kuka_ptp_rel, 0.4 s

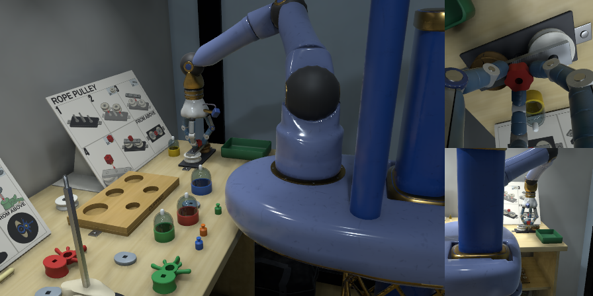R joints -104 -61 -120 97 -61 60 -34, 455 -298 58, 0 -1 -100, 78 63 0, 25, tips 0 -21 145, 18 11 146, -17 10 145. Torso joints 589. Base. Camera -30 780 494, 32 -87 -36, -94 -33 -3

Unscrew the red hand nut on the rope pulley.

PTP_REL {A1 2.59, A2 -3.80, A3 5.12, A4 0.13, A5 -4.41, A6 3.83, A7 -41.67}
GRIP(10.1)
SET_index({index_x -1.0, index_y 0.0, index_z 0.0})
SET_middle({middle_x 1.2, middle_y 0.2, middle_z -0.4})
SET_torso({t1 -0.8})
